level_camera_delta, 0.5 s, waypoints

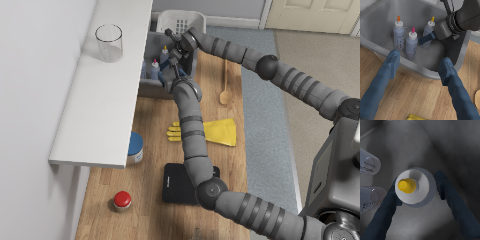R -12 1260 1267, -46 85 26, 49 0 87, 48. L 16 1065 1009, -21 52 83, 97 0 25, 66. Camera 1317, 4 80 60, 100 -5 0

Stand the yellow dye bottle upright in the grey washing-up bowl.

R507486496500500500510 L500500500
